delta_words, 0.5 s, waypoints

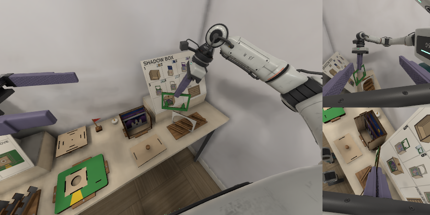R 77 314 415, -39 92 5, 13 0 99, 3. L -203 131 175, 96 7 28, 28 -2 -96, 128. Base. Camera 557, 0 70 72, 100 0 0

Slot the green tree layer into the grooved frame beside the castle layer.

R left 180 up 10 near 30 ccw 33 close 3 L right 0 tipaway 0
